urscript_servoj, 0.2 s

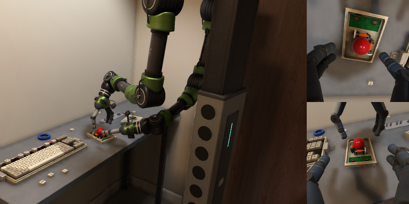R joints -84 3 67 -90 -43 -152, 329 201 884, 94 -4 -34, -4 -100 0, 111, tips 0 -65 145, 12 64 147, -12 64 147. L joints -17 -1 95 -39 -105 -77, 437 187 877, 0 0 -100, -5 100 0, 84, tips 0 51 146, 12 -50 147, -12 -50 147. Torso joints 748. Base. Camera -537 1038 1417, 58 -76 -30, -78 -62 8
servoj([-1.4739, 0.0456, 1.1611, -1.5723, -0.7544, -2.6526]) # right
rq_move(30) # right
set_thumb([0.000, -0.065, 0.145]) # right
set_index([0.012, 0.064, 0.147]) # right
set_middle([-0.012, 0.064, 0.147]) # right
servoj([-0.2883, -0.0185, 1.6574, -0.6844, -1.8393, -1.3505]) # left
rq_move(85) # left
set_thumb([0.000, 0.051, 0.146]) # left
set_index([0.012, -0.050, 0.147]) # left
set_middle([-0.012, -0.050, 0.147]) # left
set_torso([0.748])
set_base([0.000, 0.000, 0.0000])

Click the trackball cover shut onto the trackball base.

servoj([-1.4732, 0.0452, 1.1617, -1.5719, -0.7536, -2.6529]) # right
rq_move(29) # right
servoj([-0.4514, 0.0038, 1.6960, -0.7066, -1.7990, -1.5003]) # left
rq_move(37) # left
set_thumb([0.000, 0.063, 0.145]) # left
set_index([0.012, -0.062, 0.146]) # left
set_middle([-0.012, -0.062, 0.146]) # left
